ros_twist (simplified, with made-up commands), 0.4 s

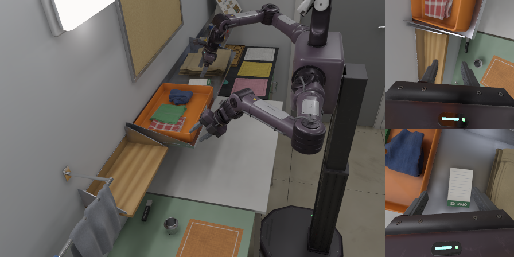R 622 -209 469, 42 6 -90, 34 -94 9, 94. L 490 341 463, 74 5 -67, -66 -7 -75, 47. Base. Camera 117 1398 1324, 28 -75 -59, -95 -28 -8

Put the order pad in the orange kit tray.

right_twist: {linear: {x: 0.000, y: -0.067, z: -0.037}, angular: {x: 0.13, y: 0.12, z: -0.31}}
right_gripper: {position: 0.097}
left_twist: {linear: {x: -0.033, y: 0.044, z: -0.032}, angular: {x: 0.05, y: -0.04, z: 0.06}}
left_gripper: {position: 0.047}
cmd_vel: {linear: {x: 0.000, y: 0.000}, angular: {z: 0.000}}
